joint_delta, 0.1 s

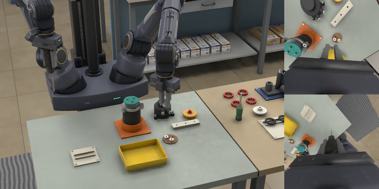R joints 46 -8 55 97 -13 90 -129, 338 -233 327, 0 0 -100, -67 -74 0, 29. L joints 2 32 17 87 -31 70 -27, 505 179 159, 0 0 -100, 80 60 0, 17. Torso joints 530. Base. Camera 1968 -352 1146, -82 24 -52, 30 95 -2

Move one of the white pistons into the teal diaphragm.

R500500500500500500500490 L468467510542511507543495 B500500500
